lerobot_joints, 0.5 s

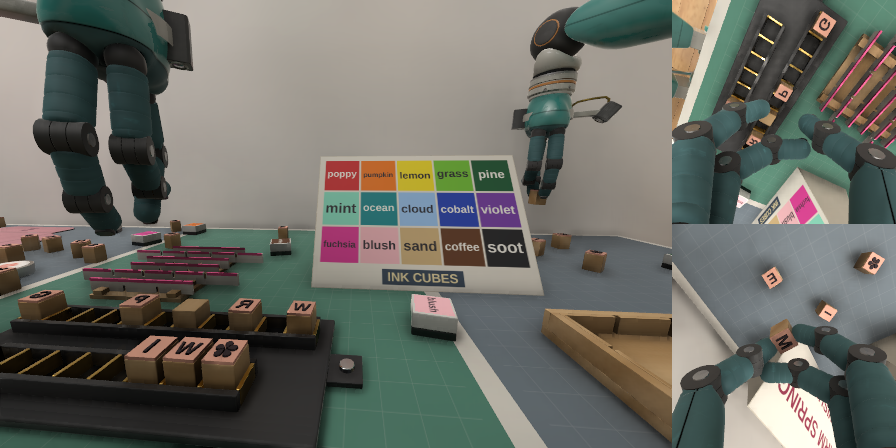R joints 116 63 -70 62 94 -99 -130, 646 -299 104, 0 1 -100, -91 42 1, 0, tips 0 -14 145, 12 14 147, -12 -12 127. L joints 139 80 -91 137 -67 81 110, 349 170 102, -3 2 -100, 89 46 -2, 7, tips 0 21 145, 12 -20 146, -12 13 126. Torso joints 348. Base. Camera 184 8 124, 98 9 -19, 9 -100 0
{"right_j1.pos": 115.8, "right_j2.pos": 63.1, "right_j3.pos": -69.9, "right_j4.pos": 62.1, "right_j5.pos": 94.2, "right_j6.pos": -98.5, "right_j7.pos": -129.5, "right_grip.pos": 0, "right_thumb_x.pos": 0.0, "right_thumb_y.pos": -14.0, "right_thumb_z.pos": 145.0, "right_index_x.pos": 11.5, "right_index_y.pos": 14.3, "right_index_z.pos": 146.6, "right_middle_x.pos": -11.5, "right_middle_y.pos": -11.5, "right_middle_z.pos": 126.7, "left_j1.pos": 139.2, "left_j2.pos": 80.3, "left_j3.pos": -91.1, "left_j4.pos": 137.3, "left_j5.pos": -67.4, "left_j6.pos": 81.0, "left_j7.pos": 110.5, "left_grip.pos": 6, "left_thumb_x.pos": 0.0, "left_thumb_y.pos": 21.1, "left_thumb_z.pos": 145.2, "left_index_x.pos": 11.5, "left_index_y.pos": -19.7, "left_index_z.pos": 146.5, "left_middle_x.pos": -11.5, "left_middle_y.pos": 13.1, "left_middle_z.pos": 126.3, "t1.pos": 348.1, "forward.pos": 0.0, "left.pos": 0.0, "turn_left.pos": 0.0}

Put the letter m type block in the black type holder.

{"right_j1.pos": 120.9, "right_j2.pos": 64.3, "right_j3.pos": -68.7, "right_j4.pos": 62.1, "right_j5.pos": 95.3, "right_j6.pos": -104.8, "right_j7.pos": -129.0, "right_grip.pos": 0, "right_thumb_x.pos": 0.0, "right_thumb_y.pos": -5.2, "right_thumb_z.pos": 141.6, "right_index_x.pos": 11.5, "right_index_y.pos": 5.6, "right_index_z.pos": 143.5, "right_middle_x.pos": -11.5, "right_middle_y.pos": -13.2, "right_middle_z.pos": 126.7, "left_j1.pos": 144.4, "left_j2.pos": 81.3, "left_j3.pos": -87.6, "left_j4.pos": 133.7, "left_j5.pos": -59.6, "left_j6.pos": 86.7, "left_j7.pos": 108.2, "left_grip.pos": 6, "left_thumb_x.pos": 0.0, "left_thumb_y.pos": 21.8, "left_thumb_z.pos": 145.4, "left_index_x.pos": 11.5, "left_index_y.pos": -20.3, "left_index_z.pos": 146.6, "left_middle_x.pos": -11.5, "left_middle_y.pos": 13.1, "left_middle_z.pos": 125.9, "t1.pos": 348.9, "forward.pos": 0.1, "left.pos": -0.2, "turn_left.pos": 0.0}
